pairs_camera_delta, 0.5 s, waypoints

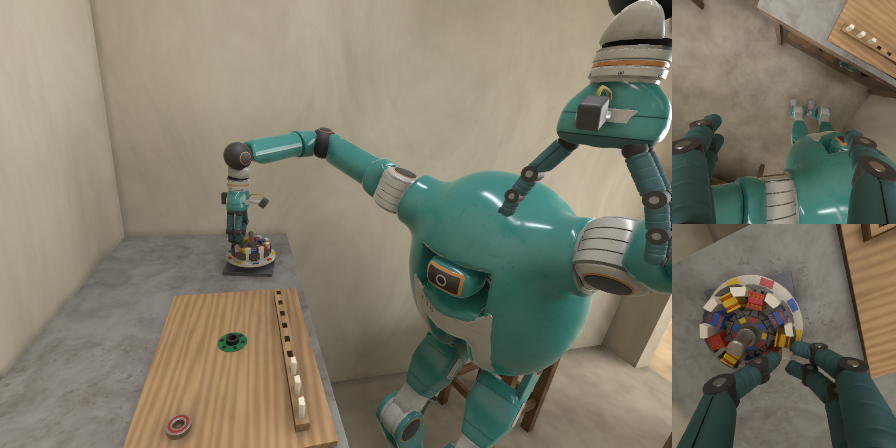R -275 43 942, -8 94 34, -7 33 -94, 7, tips 0 -12 146, 12 16 146, -12 8 146. L 270 0 375, -8 94 34, -60 -32 73, 126, tips 0 75 145, 12 -74 147, -12 -74 147. Base. Camera 1286, 8 -94 -34

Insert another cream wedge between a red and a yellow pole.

R: position x=-1 y=+14 z=+5 rotation rx=-0.2 ry=+2.4 rz=+0.9 grip=-3 thumb thumb_x=+0 thumb_y=+2 thumb_z=-1 index index_x=+0 index_y=+0 index_z=+0 middle middle_x=+0 middle_y=-2 middle_z=-1 | base forward=+0 left=+0 turn_left=+0.0
